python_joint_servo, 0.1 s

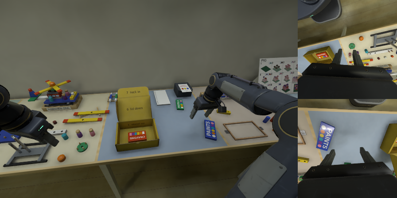R joints 12 19 3 83 -14 71 -13, 491 -331 137, 10 11 -99, -11 99 10, 80. L joints -88 -32 -51 100 -43 103 13, 335 298 245, 15 -6 -99, 33 94 -1, 34. Torso joints 347. Base. Camera 58 -9 614, 78 -9 -62, -11 -99 0
right.servo_j([0.207, 0.323, 0.051, 1.445, -0.251, 1.242, -0.222])
right.gripper.move(0.080)
left.servo_j([-1.541, -0.550, -0.887, 1.737, -0.757, 1.793, 0.219])
left.gripper.move(0.034)
torso.move(0.347)
base.move(0.000, 0.000, 0.000)

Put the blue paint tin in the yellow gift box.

right.servo_j([0.230, 0.353, -0.003, 1.366, -0.271, 1.291, -0.139])
